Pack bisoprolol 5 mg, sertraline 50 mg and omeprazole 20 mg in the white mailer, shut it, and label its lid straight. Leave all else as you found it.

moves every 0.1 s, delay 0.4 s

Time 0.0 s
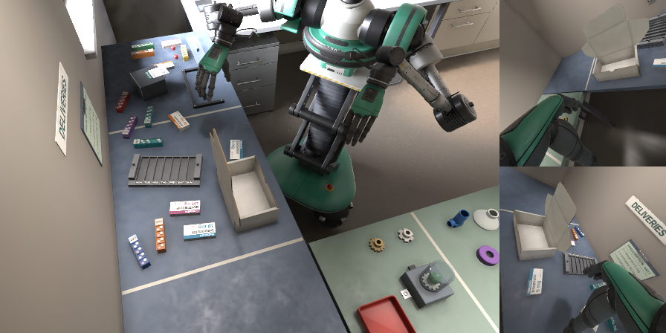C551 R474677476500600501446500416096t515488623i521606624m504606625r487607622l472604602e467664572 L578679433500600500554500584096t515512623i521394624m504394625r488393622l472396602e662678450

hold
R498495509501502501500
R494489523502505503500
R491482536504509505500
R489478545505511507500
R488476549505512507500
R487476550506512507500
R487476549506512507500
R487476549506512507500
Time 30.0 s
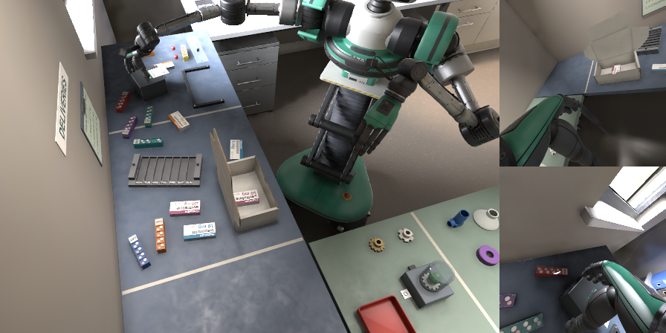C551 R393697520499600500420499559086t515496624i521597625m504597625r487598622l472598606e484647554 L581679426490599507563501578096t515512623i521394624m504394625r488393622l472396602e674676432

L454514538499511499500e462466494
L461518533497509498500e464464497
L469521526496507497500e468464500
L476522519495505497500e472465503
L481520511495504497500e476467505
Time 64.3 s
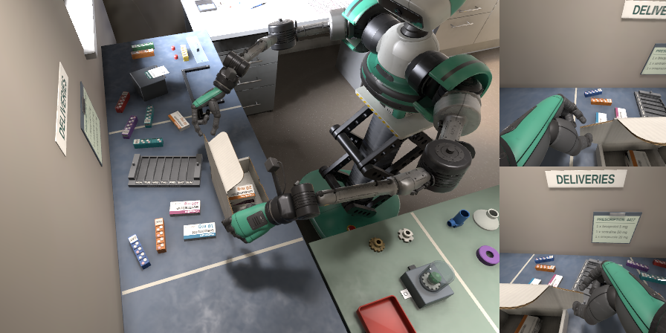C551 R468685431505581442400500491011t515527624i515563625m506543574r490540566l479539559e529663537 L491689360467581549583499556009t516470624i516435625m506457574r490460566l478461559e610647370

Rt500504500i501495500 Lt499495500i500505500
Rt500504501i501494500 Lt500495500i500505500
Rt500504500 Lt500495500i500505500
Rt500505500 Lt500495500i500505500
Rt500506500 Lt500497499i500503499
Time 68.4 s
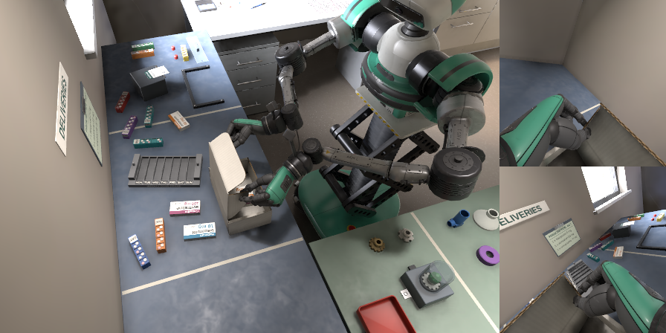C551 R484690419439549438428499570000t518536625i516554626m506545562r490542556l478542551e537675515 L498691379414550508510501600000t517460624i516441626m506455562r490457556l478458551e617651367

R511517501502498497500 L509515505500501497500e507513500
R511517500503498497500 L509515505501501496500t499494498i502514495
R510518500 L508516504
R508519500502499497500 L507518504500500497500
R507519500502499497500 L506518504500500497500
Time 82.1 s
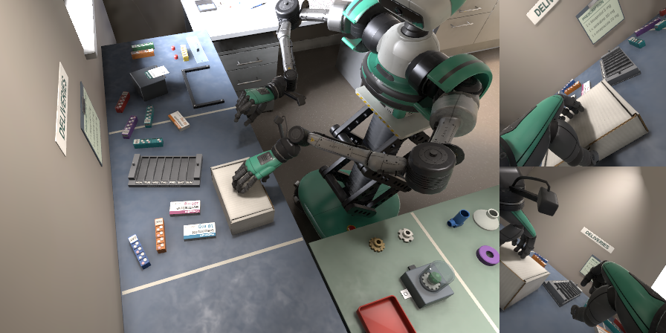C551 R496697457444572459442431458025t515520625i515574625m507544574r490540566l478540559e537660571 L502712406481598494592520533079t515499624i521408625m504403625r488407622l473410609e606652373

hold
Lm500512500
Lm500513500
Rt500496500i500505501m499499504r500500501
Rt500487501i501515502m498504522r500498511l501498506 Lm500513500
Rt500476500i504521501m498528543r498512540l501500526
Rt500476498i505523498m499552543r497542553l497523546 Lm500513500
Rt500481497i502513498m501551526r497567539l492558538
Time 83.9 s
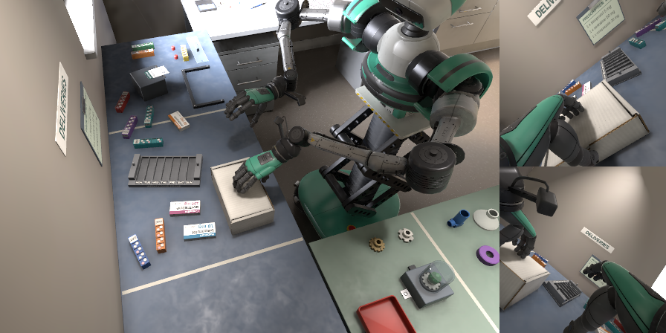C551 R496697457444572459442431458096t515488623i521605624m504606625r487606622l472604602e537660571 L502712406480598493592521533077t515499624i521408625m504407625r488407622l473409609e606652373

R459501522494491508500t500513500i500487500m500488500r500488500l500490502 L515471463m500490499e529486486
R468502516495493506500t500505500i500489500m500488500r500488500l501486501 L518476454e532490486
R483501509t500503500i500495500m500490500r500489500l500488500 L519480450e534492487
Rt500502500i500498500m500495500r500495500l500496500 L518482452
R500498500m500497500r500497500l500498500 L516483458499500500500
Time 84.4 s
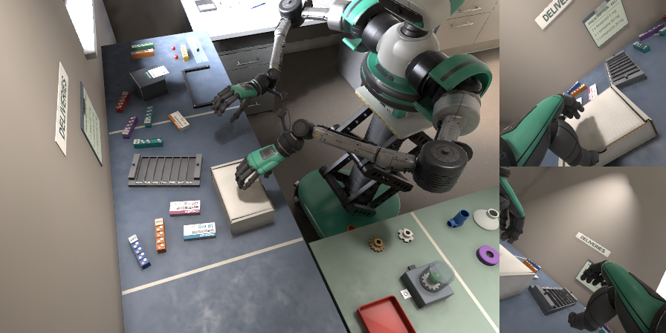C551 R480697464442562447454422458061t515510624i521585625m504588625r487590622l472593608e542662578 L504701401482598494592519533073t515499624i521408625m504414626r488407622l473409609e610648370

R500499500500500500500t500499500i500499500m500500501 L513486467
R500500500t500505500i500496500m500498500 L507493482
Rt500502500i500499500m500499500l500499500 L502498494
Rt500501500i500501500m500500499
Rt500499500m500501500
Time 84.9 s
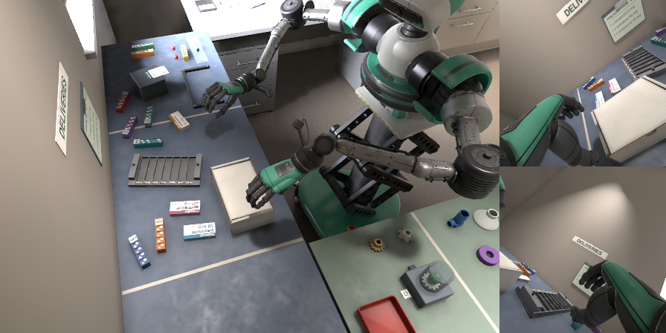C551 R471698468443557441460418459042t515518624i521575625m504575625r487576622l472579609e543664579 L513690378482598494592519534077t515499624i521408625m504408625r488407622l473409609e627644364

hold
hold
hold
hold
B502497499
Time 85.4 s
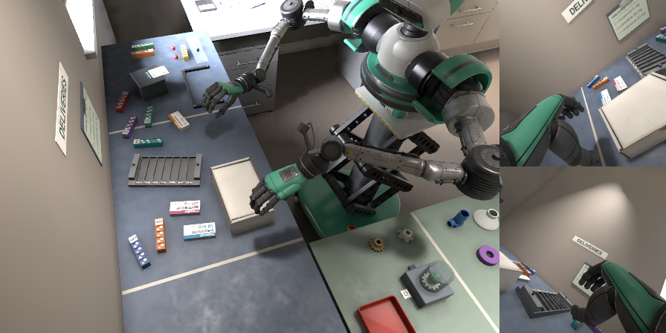C551 R471698468443558441460418459040t515519624i521574625m504575625r487575622l473577609e543664579 L515688373482598494592519533077t515499624i521408625m504408625r488407622l473409609e629644363

B505488495
B511477490
B516466486
B521456482
B523448479
B526443477
B528439475
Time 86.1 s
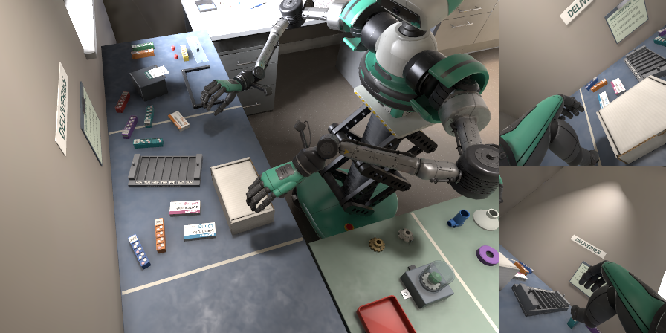C551 R468697473442558442460418459040t515519624i521574625m504575625r487575622l473577609e541664584 L511688377482598494593519532077t515499624i521408625m504408625r488407622l473409609e624644367

B529437474
B528437474
B527440475
B526444477
B523451480
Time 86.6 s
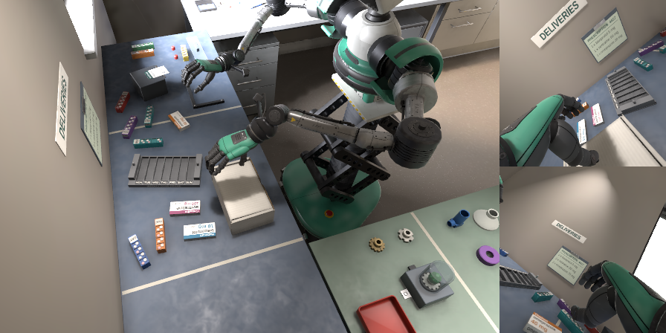C551 R445698506438557447456418462040t515519624i521574625m504575625r487575622l473577609e527664611 L480688408482598495595519525077t515499624i521408625m504408625r488407622l473409609e594644388

B519459483
B514469487
B509480491
B504491496
hold
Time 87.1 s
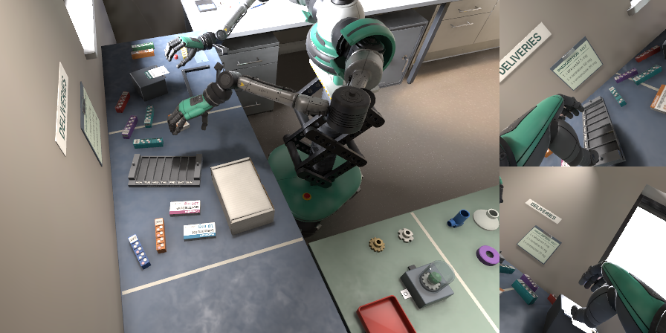C551 R423698546434557452453418467040t515519624i521574625m504575625r487575622l473577609e514664642 L450688444482598496597519517077t515499624i521408625m504408625r488407622l473409609e561644415

hold
hold
hold
hold
hold
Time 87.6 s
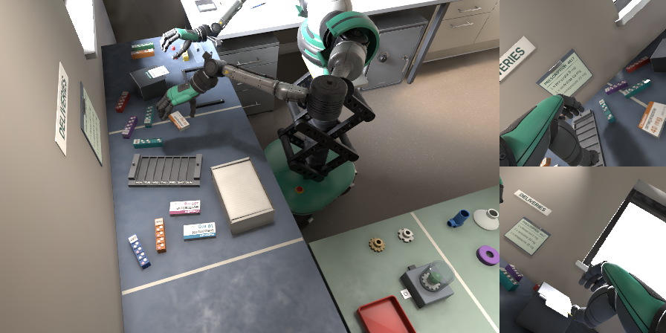C551 R418698558432557454452418468040t515519624i521574625m504575625r487575622l473577609e510664652 L441688456482598497597519514077t515499624i521408625m504408625r488407622l473409609e552644424

hold
hold
hold
hold
R500509498t500505500i500495500m500495500r500495500l500495500 L496500503501505502500
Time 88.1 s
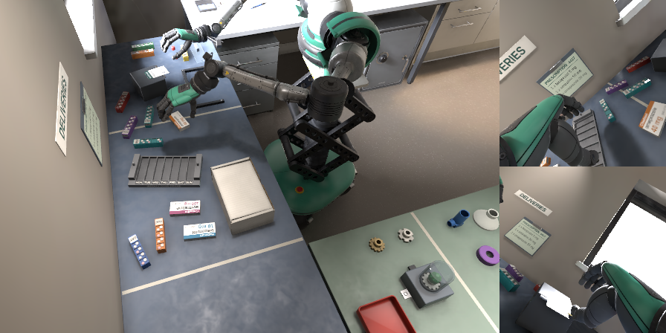C551 R418698558432558454452418468040t515519624i521574625m504575625r487575622l473577609e510664652 L441688456482598497597519514077t515499624i521408625m504408625r488407622l473409609e552644423

R500519496 L493500505501511503500
R500525494i500495500m500495500r500495500l500495500 L490501507502515504500
R500524494500499500500t500504500i500495500m500495500r500495500l500495500 L489501508502517504500
R497522494i500495500m500495500r500495500l500495500 L488501508502518505500
R494517493t500504500i500495500m500495500r500495500l500495500 L488501508502518505500
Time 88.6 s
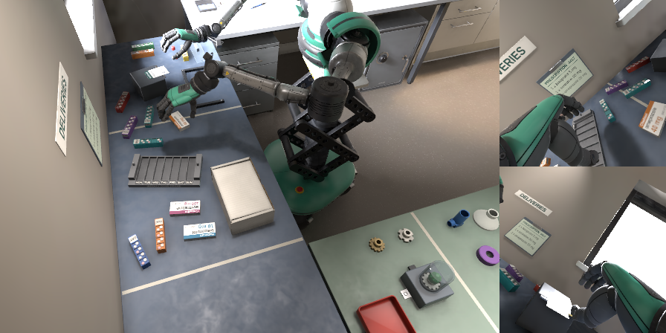C551 R418699558432557454452418468039t515520624i521573625m504574625r487574622l472576609e510665652 L441688456481598498597520512077t515499624i521408625m504408625r488407622l473409609e552644423

R490511491t500504500i500495500m500495500r500495500l500495500 L488502508502517505500
R488505491t500504500i500495500m500495500r500495500l500495500 L488501508502517505500
R488503491t500504500i500495500m500495500r500494500l500495500e490502488 L488501507502517505500
R488501492t500504500i500495500m500495500r500494500l500495500e491500489 L488501507502518505500
R492500495t500504500i500495500m500495500r500494500l500495500 L488502508502518505500
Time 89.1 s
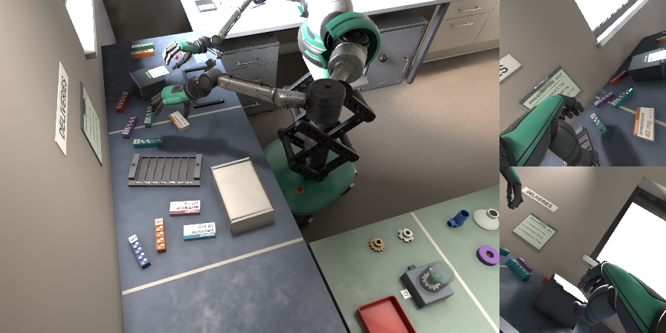C551 R417711554433558453453418467024t515526624i521565625m504565625r488566622l472567609e508671647 L435689461474596508595526484077t515499624i521408625m504408625r488407622l473409609e550646424

R497499498t500504500i500495500m500495500r500494500l500495500 L487501508502518506500
Rt500505500i500495500m500495500r500494500l500494500 L488501508502517506500
Rt499505500i500495500m500495500 L488501508502517505500
Rt500501499i500498499m500499499r500497500l501496500 L488502508502517505500
Rt500504498i500497498m500498498r500497500l501496500 L487502508502517505500
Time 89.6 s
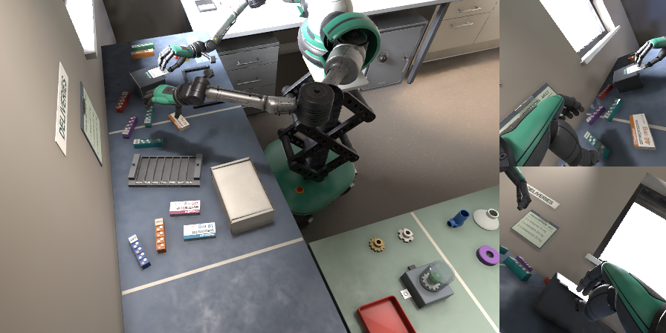C551 R411713550433558453453418467010t515533624i521557626m504557626r487557622l472559609e504672641 L428690465471594520584535458077t515499624i521408625m504408625r488407622l473409609e544652427

Rt501509497i500495498m500497498 L488502507502516505500
Rt501511497i500494498r500497499 L490501507502514504500
Rr501496498 L494501504501508503500
Ri499493497m500496498 L497500502500503501500
Rm500495498l500499500 L500500499
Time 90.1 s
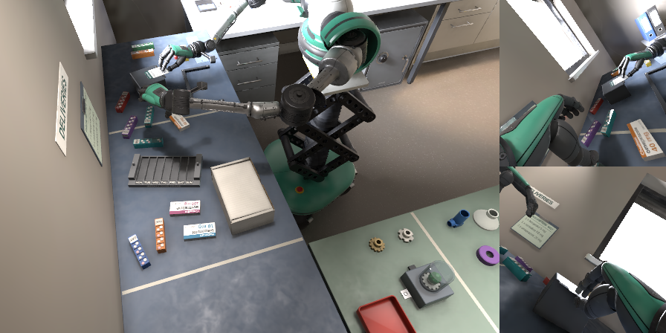C551 R411712550433557453453418467004t515535624i521554625m504554625r487551622l472552609e504672641 L422690470471590532564544436077t515499624i521408625m504408625r488407622l473409609e533660436

hold
hold
R500501500m501496498
R500493500
R499483499
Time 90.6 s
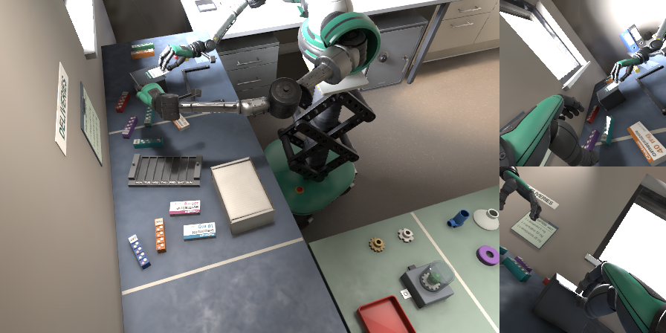C551 R411712550432557453453418467000t515538624i521552625m503553625r487550622l473550609e504672641 L419691472472588538553547429077t515499624i521408625m504408625r488407622l473409609e525661444

R499476499 L500499500
R499474499
R500474499m500498499r500501500
R499474499r500501500
R498474499e498486503
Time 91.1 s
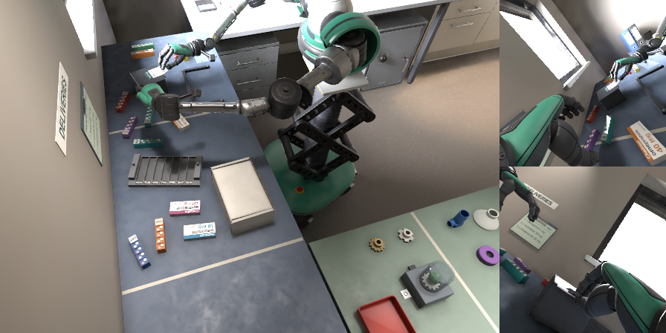C551 R410709550433558454453418467000t515539623i521551625m504552625r488548621l473549609e504671642 L419691472472588537553547429077t515499624i521408625m504408625r488407622l473409609e525661444

R498475499e498485503
R499475499
R501478497500501500500
R507485485499506500500
R514495471500511500500
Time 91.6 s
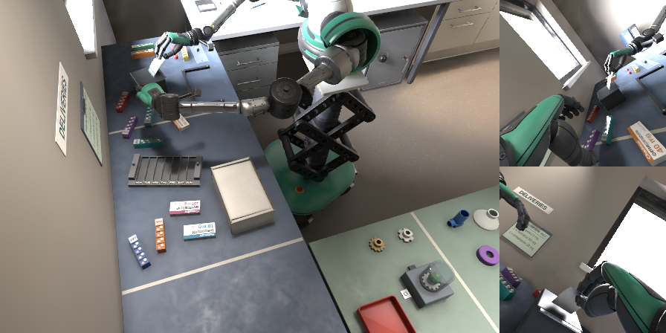C551 R410696549433558454453418467000t515540623i521551625m504552625r488548621l473549609e504666645 L419691472472588537553547429077t515499624i521408625m504408625r488407622l473409609e525661444

R521502458501516500500e478500469
R524503453501519500500e474505457
R526503450501520499500e474510447
R527503450501520499500e478515438
R527502450500520500500e483517430
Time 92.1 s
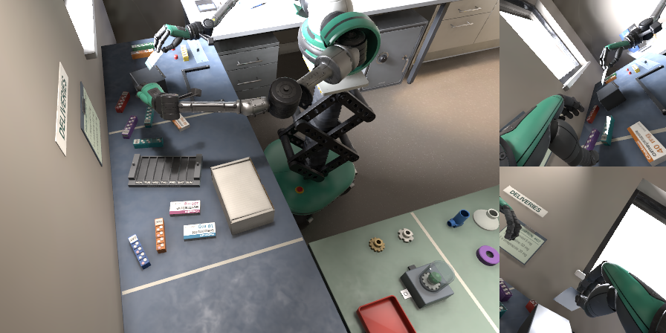C551 R412687544429557458451418472000t515540623i521551625m504552625r488548621l473549609e501661642 L419691472472588537553547429077t515499624i521408625m504408625r488407622l473409609e525661444

R526501451500520500500e489516425
R523501455500518500500e496514429
R519500463501515500500e502510439
R512500479501509500500
hold
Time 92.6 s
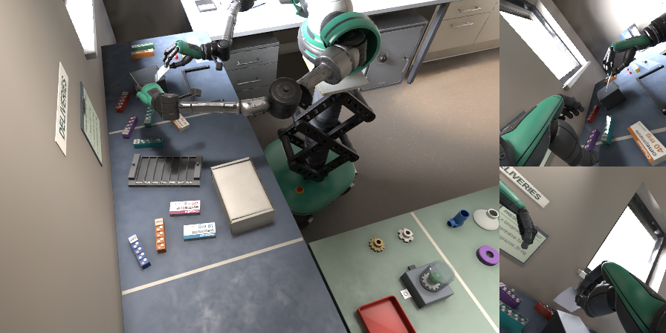C551 R424688520420557484444418489000t515540623i521551625m504552625r488548621l473549609e489666615 L419690472472588537553547429077t515499624i521408625m504408625r488407622l473409609e525660444

R500499501
hold
Lt501499501
Lt517495501i501491498m500496501r500499500
Lt544468496i502473491m500483500r499491499l498496498
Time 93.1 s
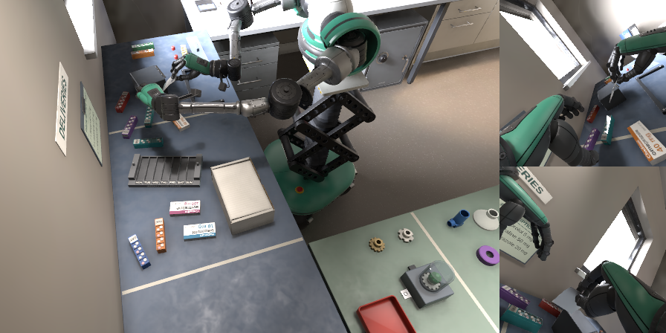C551 R432689506418558502442418501000t515540623i521551625m504552625r488548621l473549609e489671591 L419691471472588537553547429077t515499624i521408625m504408625r488407622l473409609e525661444

Lt555441479i504463484m500461494r498480497l495488494
Lt537423461i504463477m500453484r496460485l490476486
Lt496425454i503478484m500461479r496463482l489471478
Lt483454470i502490491m500479484r497474482l491477480
Lt484481488i501495495m500495495r499494495l497493493
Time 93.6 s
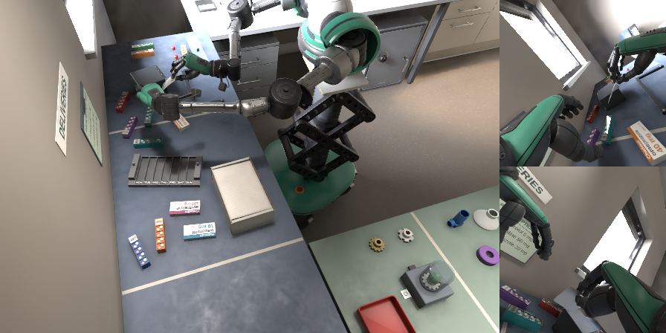C551 R432689506418558502442418501000t515540623i521551625m504552625r488548621l473549609e489671591 L419691471472588537553547429077t535491625i522396623m504402626r487404621l473409609e525661444

Lt496499500i497506506m500509507r500502502l499498497
Lt496512509i491535523m499547521r501522514l500509507
Lt489526512i491570528m500590501r504572511l505541516
Lt478538508i495580515m502588467r506593475l513572496
Lt468544495i499553502m503554453r506569450l515567466
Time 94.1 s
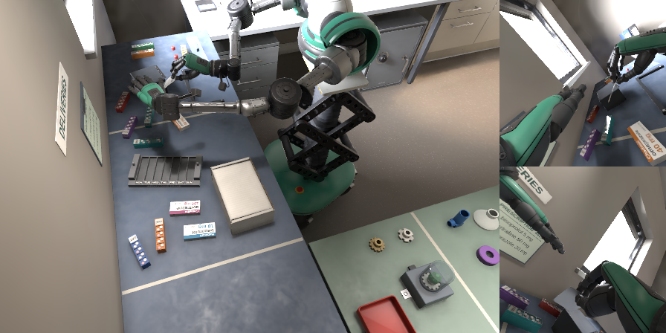C551 R432689506418558502442418501000t515540623i521551625m504552625r488548621l473549609e489671591 L419691472472588537553547429030t560399576i526360601m504350605r483359602l461379588e525661444

Lt476533493i500523497r502526455l504536457
Lt486518494i500506499r501503480l505508472
Lt495504498m500501494r500500494l503501493
Lt497502499i501505498l501500496
Lm500500497 B499504504
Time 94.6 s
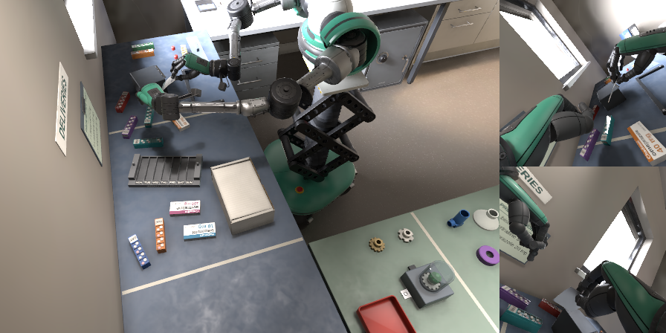C551 R432689506418558502442418501000t515540623i521551625m504552625r488548621l473549609e489671591 L419691472472588537553547429000t536437587i517442627m505453589r489457587l472454589e525661444

Li500503499 B497512511
B494521519
B491529526
B489536533
Li500501500 B487542539
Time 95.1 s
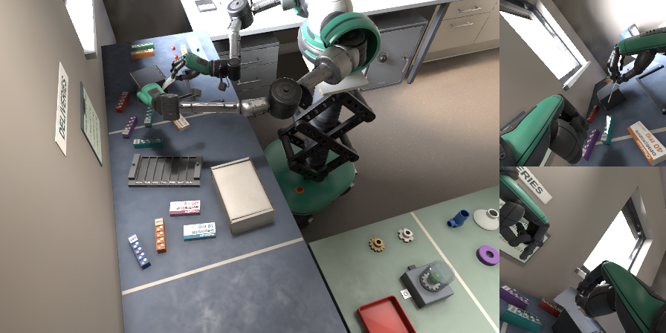C551 R432689506418558502442418501000t515540623i521551625m504552625r488548621l473549609e489671590 L419691471472588537553547429000t521455581i517451624m506457575r490460567l477461560e526661443

B486547544
Li500500501 B484550547
B484552548
B483552548
B484551548
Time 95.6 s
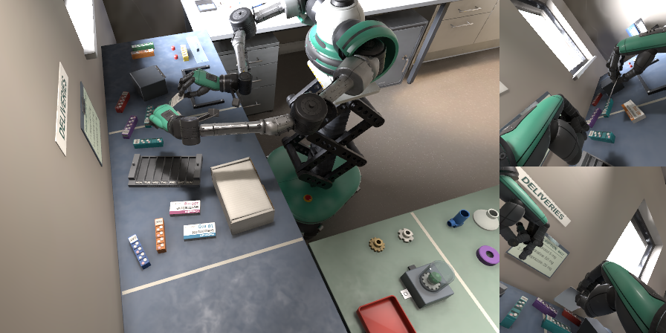C551 R445689477419558493443418495000t515540623i521551625m504552625r488548621l473549609e493671567 L435691441468588534560547435000t521456580i517452624m506457575r490460567l477461559e544661424

B485548546
B487544541
B488539536
R499500502499500500500 B490532530
B493524523
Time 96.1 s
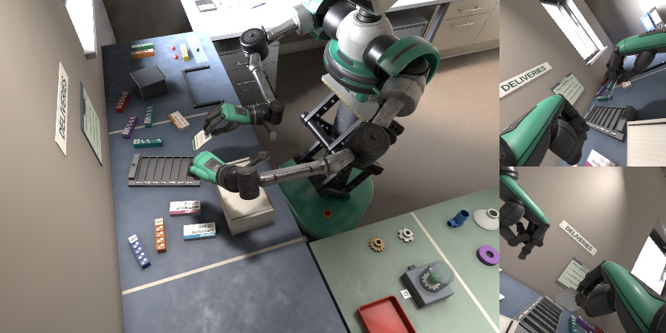C551 R473689431421558480444418485000t515540623i521551625m504552625r488548621l473549609e506671528 L470691394463588529570547446000t521456580i517453624m506457575r490460567l477461559e580661396

B496516514
B498508507
hold
hold
hold
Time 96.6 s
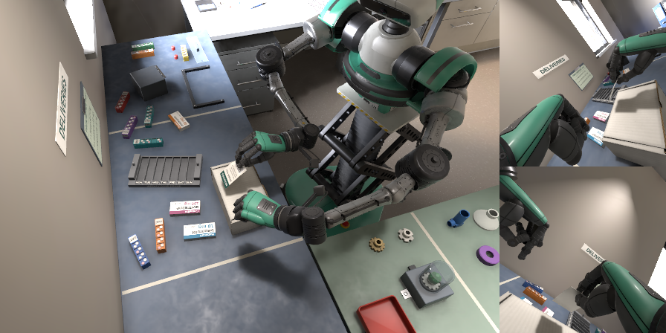C551 R498689401424557470447418479000t515540623i521551625m504552625r488548621l473549609e518671502 L500691364459588524576547455000t521456580i517453624m506457575r490460567l477461559e608661380

hold
hold
R500510500 L492504513
R499521501500501500500 L483509527
R499526502500502500500 L476513540500500500500
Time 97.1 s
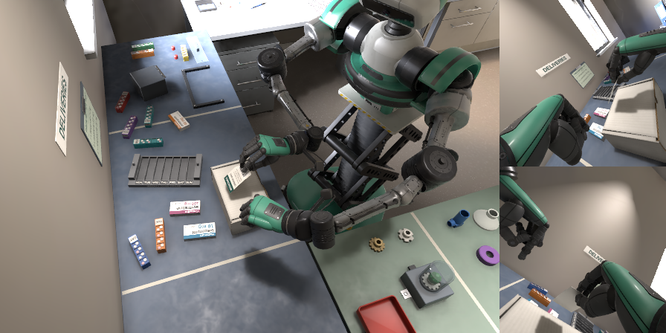C551 R500689399424557469447418479000t515540623i521551625m504552625r488548621l473549609e520671500 L502691362459588523577547456000t521456580i517453624m506457575r490460567l477461559e611661379

R501523502 L476515541500499500500
R504520502 L480514538e494506505
R507517502 L486512533
R508515503 L490510529
R507513503e503504498 L493512528
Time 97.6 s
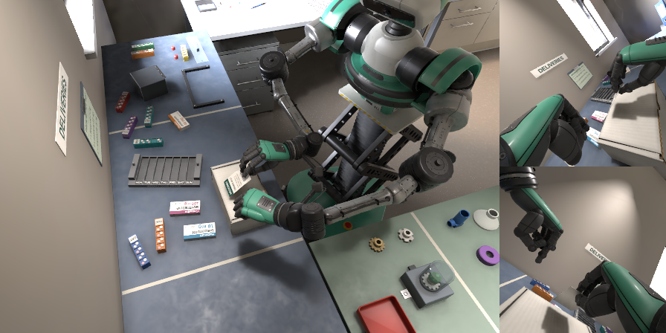C551 R500695399424557470447418479000t515540623i521551625m504552625r488548621l473549609e521674499 L496694371459588523577547456000t521456580i517453624m506457575r490460567l477461559e609663380

R504508502 L494511526
R502503500 L494510524
L496507515
L499502506
hold
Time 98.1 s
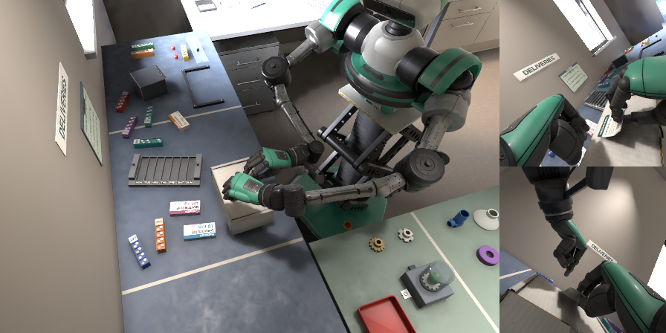C551 R503704401424557470447418480000t515540623i521551625m504552625r488548621l473549609e523678499 L489701388459588523577547457000t521456580i517453624m506457575r490460567l477461559e607666382

hold
hold
hold
L500504502
L499512506
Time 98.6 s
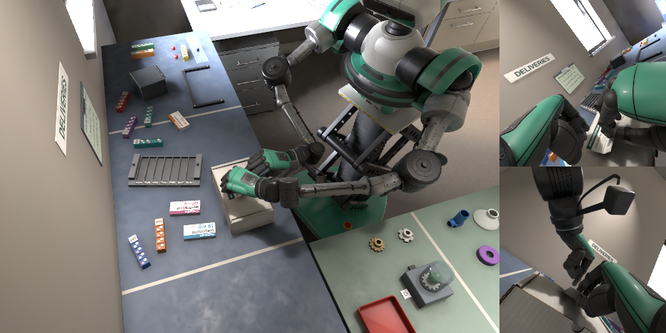C551 R503705400424557470446418479000t515540623i521551625m504552625r488548621l473549609e524678498 L487704395459588523577547457000t521456580i517453624m506457575r490460567l477461559e607668383

L499518508
L499519505
L500518502
L500518501
L501519500500500499500
hold
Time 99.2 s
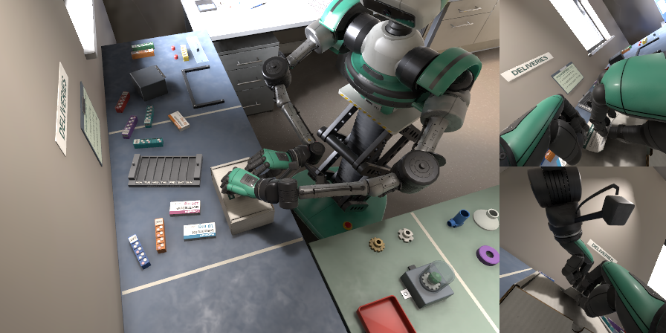C551 R503705400424557470446418479000t515540623i521551625m504552625r488548621l473549609e524678498 L487708396459588523577547457000t521456580i517453624m506457575r490460567l477461559e606670384

R500500499 L500516500i500499500
L499515501
L499514501i500499500
Li499498501
hold
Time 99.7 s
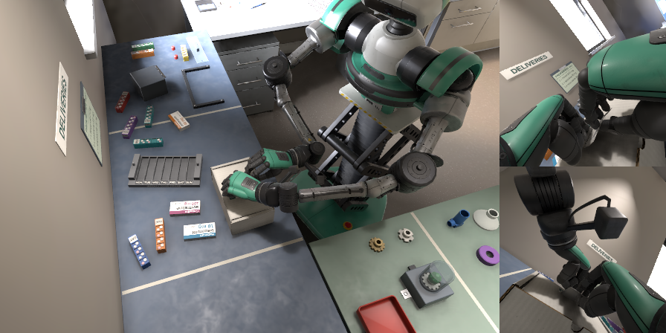C551 R504705401423557470447418480000t516539623i521551625m504552625r488548621l473549609e524678498 L487711397457587524576549457000t521456580i517452625m506457575r490460567l477461559e606673385

hold
Li500499500
R499500499t500504499i500497499m500499500 L499514501
R498500500t500499500i500499500m500499500 L499513501
R497500500i500501500m500501500r500501500l500501500
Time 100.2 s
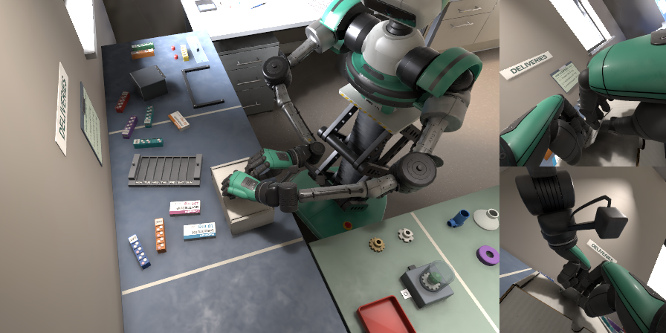C551 R504705401424557470447418480000t516539623i521551625m504552625r488548621l473549609e524678499 L487711397458587524576548457000t521456580i517452625m506457575r490460567l477461559e606673385

R497499499t500498500i500502500m500502500r500502500l500502500
R496499499t500498500i500503500m500503500r500503500l500503500
R496499499t500497500i500504500m500504500r500504500l500504500
R496499499t499493500i500508500m500508500r500508500l500510500
R497498499t499492500r500508500l500512500
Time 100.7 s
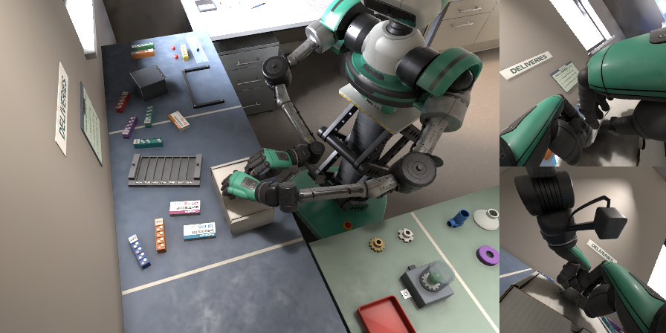C551 R503705401424557470447418480000t516538624i521552625m504552625r488548621l473549609e523678499 L487711397458588524576548457000t521456580i517452624m506457575r490460567l477461559e606673385

R499498500t499492501i500505501r500509501l500509500 Li499498500
R503499501t499494501i500503501l500505500
R507500502501500500500m500501500r499504501
R511500503t498499500
R514500504t498501500
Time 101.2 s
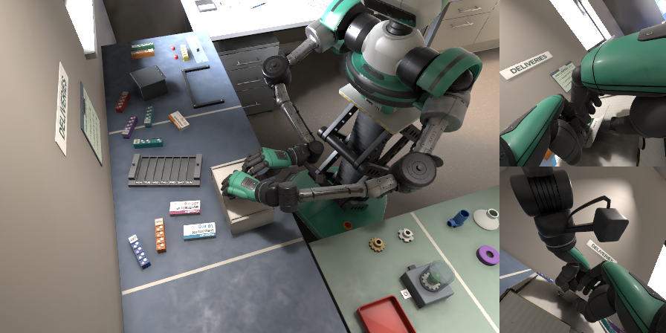C551 R503704401424557470447418479015t516530624i521560625m504561625r488558621l473561609e523678499 L487711397458588524576548457000t521456580i517452624m506457575r490460567l477461559e606673385

R517500505t499502499
R517500505t500503499 L500512500i499497500
R513501504t501504500 Li499497500
R505501508t501504500e497499503 Li499497500
R496501516e491497512 L500512500i499497500
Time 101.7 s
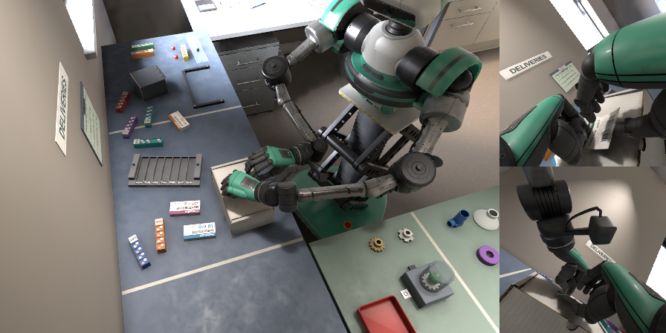C551 R506703402423557471447418479022t514526625i521562626m504562625r487563622l473564609e523678499 L487711397458588524576548457000t521456580i517452624m506457575r490460567l477461559e606673385

R486501524e486496522 Li499496500
R478501526e485496527
R477503522e487496524
R482506515 Li499496501
R489510508 L499513499
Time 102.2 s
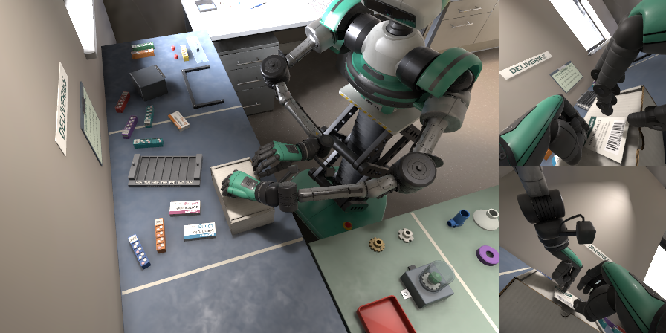C551 R510703408423557471447418479017t515531624i521562626m504562625r487563622l473564609e522679501 L487711397458588524576548457000t521456580i517451625m506457575r490460567l477461559e606673385

R493513503 Li499495501
R496512501
hold
L499512500
hold
